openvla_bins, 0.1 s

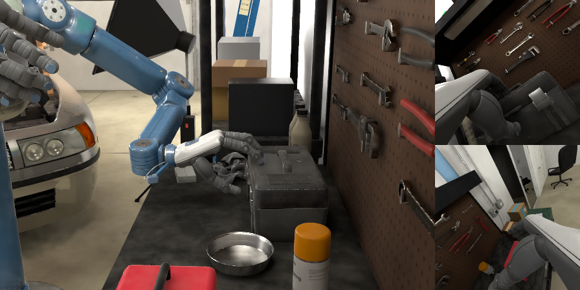R -251 -137 735, 83 40 39, 20 44 -88, 136, tips 21 -16 175, 30 148 177, 6 149 178, -18 150 173, -40 147 146. L 76 78 1310, 82 55 15, -57 77 27, 84, tips 21 -15 177, 30 -120 178, 5 -120 178, -18 -119 173, -39 -122 155. Camera 596, -1 -95 -31

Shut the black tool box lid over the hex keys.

129 128 128 128 128 128 255 128 128 128 128 128 128 128 128 128 128 128 128 128 128 128 126 119 125 128 128 128 181 128 129 128 128 125 128 128 126 128 128 127 128 128 128 128
